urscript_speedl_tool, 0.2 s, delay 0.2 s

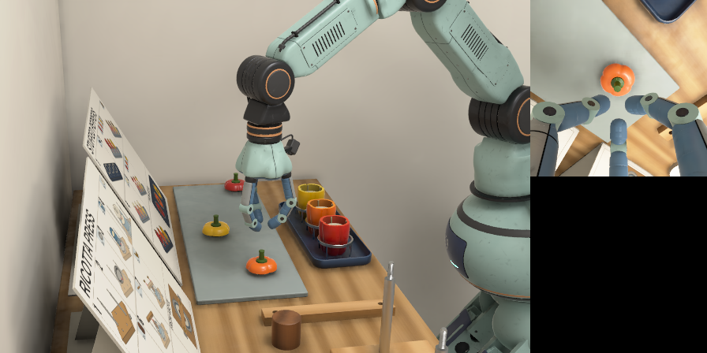R 5 509 1203, 0 100 0, 43 0 -90, 19, tips 0 -19 145, 14 8 144, -15 9 144. Camera 616, 1 33 94, 100 -2 0

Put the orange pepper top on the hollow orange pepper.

speedl(in_tool([0.004, -0.006, 0.075, 0.00, 0.00, 0.00]), a=5)
rq_move(220)
set_thumb([0.000, 0.007, -0.005])
set_index([-0.018, -0.006, -0.004])
set_middle([0.013, -0.009, -0.004])
